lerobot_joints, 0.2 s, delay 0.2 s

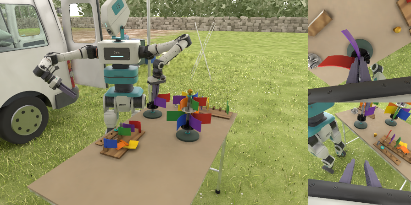R joints 82 55 -85 74 -49 88 -92, 475 -235 1002, -22 67 -70, 95 31 0, 31. L joints -34 115 19 127 -73 65 80, 306 310 941, -13 -11 -99, 61 -79 0, 5. Torso joints 402. Base. Camera 1844 446 1527, -92 -9 -38, -9 100 -1
{"right_j1.pos": 82.2, "right_j2.pos": 55.3, "right_j3.pos": -85.3, "right_j4.pos": 73.9, "right_j5.pos": -48.6, "right_j6.pos": 87.6, "right_j7.pos": -92.2, "right_grip.pos": 25, "left_j1.pos": -34.5, "left_j2.pos": 114.6, "left_j3.pos": 18.6, "left_j4.pos": 127.0, "left_j5.pos": -73.0, "left_j6.pos": 64.8, "left_j7.pos": 79.9, "left_grip.pos": 4, "t1.pos": 401.9, "forward.pos": 0.0, "left.pos": 0.0, "turn_left.pos": 0.0}

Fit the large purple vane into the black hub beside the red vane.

{"right_j1.pos": 82.2, "right_j2.pos": 55.3, "right_j3.pos": -85.4, "right_j4.pos": 73.9, "right_j5.pos": -48.6, "right_j6.pos": 87.6, "right_j7.pos": -92.2, "right_grip.pos": 25, "left_j1.pos": -28.0, "left_j2.pos": 110.1, "left_j3.pos": 12.9, "left_j4.pos": 128.8, "left_j5.pos": -75.3, "left_j6.pos": 65.6, "left_j7.pos": 92.7, "left_grip.pos": 0, "t1.pos": 401.9, "forward.pos": -0.1, "left.pos": 0.0, "turn_left.pos": 0.0}
